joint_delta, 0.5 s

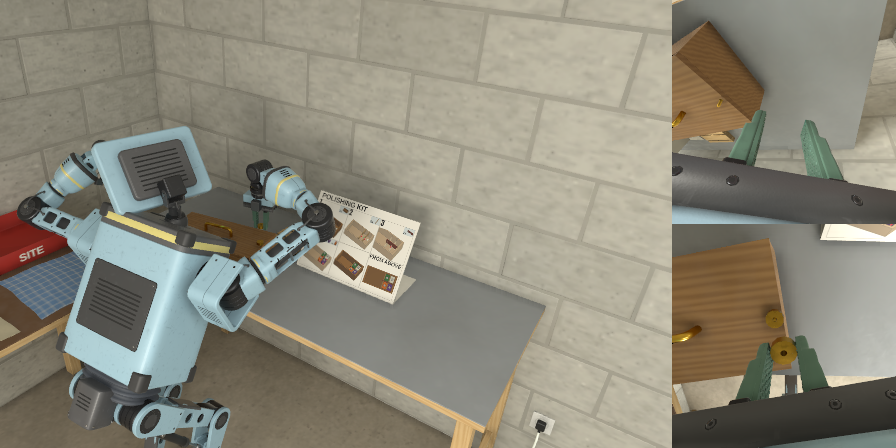R joints 148 28 -86 103 115 -100 -113, 446 -94 209, 1 0 -100, 18 -98 0, 26. L joints 146 97 -75 121 111 -95 -1, 377 431 220, 42 -26 -87, 52 85 0, 39. Torso joints 333. Base. Camera -913 -1090 1137, 78 40 -48, 48 -87 6

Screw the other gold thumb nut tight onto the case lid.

R471340522360464496308475 L500500500500500500500500 B500500500
